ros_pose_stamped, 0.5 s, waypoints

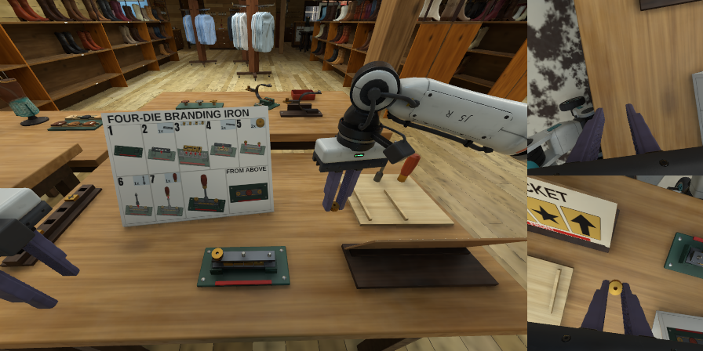R 433 -224 108, 0 0 -100, 1 100 0, 21. L 340 310 98, 0 0 -100, 99 -13 0, 38. Base. Head -9 39. Camera 154 -13 443, 77 -12 -63, -15 -99 0
right_pose: {position: {x: 0.4335, y: -0.2240, z: 0.1081}, orientation: {x: 0.006, y: 1.000, z: -0.001, w: 0.002}}
right_gripper: {position: 0.0213}
left_pose: {position: {x: 0.3399, y: 0.3098, z: 0.0979}, orientation: {x: 0.753, y: 0.658, z: 0.001, w: 0.001}}
left_gripper: {position: 0.0381}
base: {forward: 0.0000, left: 0.0000, turn_left: 0.000}
head: {pan: -0.155, tilt: 0.680}

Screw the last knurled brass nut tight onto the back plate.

right_pose: {position: {x: 0.3875, y: -0.0909, z: 0.0995}, orientation: {x: -0.473, y: 0.881, z: 0.002, w: 0.002}}
right_gripper: {position: 0.0108}
left_pose: {position: {x: 0.3402, y: 0.3098, z: 0.0975}, orientation: {x: 0.753, y: 0.658, z: 0.001, w: 0.001}}
base: {forward: 0.0001, left: -0.0001, turn_left: 0.000}
